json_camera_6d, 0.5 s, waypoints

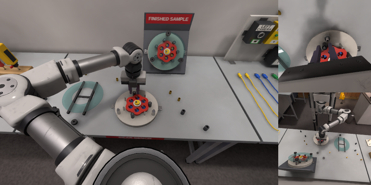R -25 -6 648, 0 64 77, 100 3 -3, 25. Base. Head 3 50. Camera 548, 0 -64 -77
{"arm": {"position": [-0.025, -0.006, 0.648], "rotation": [0.040, -0.768, 0.639, 0.999, 0.029, -0.029], "gripper": 0.025}, "base": [0.000, 0.000, 0.000], "head": [0.046, 0.879]}

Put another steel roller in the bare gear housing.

{"arm": {"position": [0.032, -0.014, 0.602], "rotation": [0.041, -0.769, 0.638, 0.999, 0.029, -0.029], "gripper": 0.034}, "base": [0.000, 0.000, 0.000], "head": [0.046, 0.879]}
